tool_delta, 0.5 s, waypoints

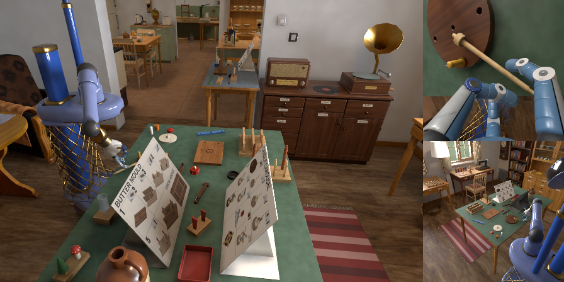R -417 748 1109, 42 87 28, -72 50 -49, 42, tips 0 27 107, 26 15 147, -26 15 147. Base. Camera 801, 1 49 87, 100 -1 0

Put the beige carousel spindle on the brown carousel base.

R500510527500501501501t500501496i500500500m500500500 B500500500
